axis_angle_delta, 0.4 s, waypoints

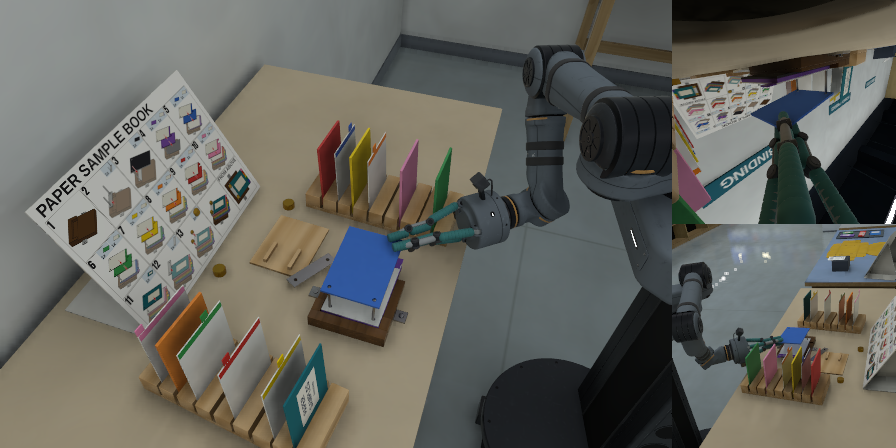R 498 29 93, 91 42 -6, -38 74 -56, 10. Base. Camera 514 709 832, 9 -69 -72, -99 -13 0

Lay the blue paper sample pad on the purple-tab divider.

position: 0.0 0.1 -0.2; rotation: -0.19 0.57 -0.80 0.1; gripper: 0.0
base: 0.0 0.0 0.0
